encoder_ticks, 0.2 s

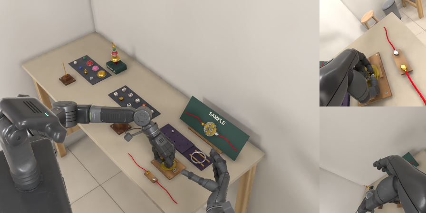R joints 34 28 -17 108 -77 48 -127, 467 -49 346, -28 94 17, 96 29 -5, 96, tips 15 -12 123, 21 106 124, 4 106 125, -13 107 122, -28 104 102. L joints 38 53 -44 92 91 -58 -49, 466 238 9, 3 -8 -100, -39 92 -8, 6, tips 18 -32 107, 18 -61 108, 7 -44 72, -10 -41 63, -21 -40 57. Torso joints 279. Camera 115 -667 1228, 26 69 -68, 92 -39 -4
2435,2369,1855,3277,1167,2589,605,96,15,-12,123,21,106,124,4,106,125,-13,107,122,-28,104,102,2476,2650,1545,3099,3078,1389,1486,6,18,-32,107,18,-61,108,7,-44,72,-10,-41,63,-21,-40,57,279

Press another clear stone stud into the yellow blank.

2435,2369,1855,3277,1167,2589,605,96,15,-12,123,21,106,124,4,106,125,-13,107,122,-28,104,102,2480,2653,1548,3105,3079,1384,1492,5,18,-33,106,18,-61,108,7,-44,73,-10,-41,64,-21,-39,59,279
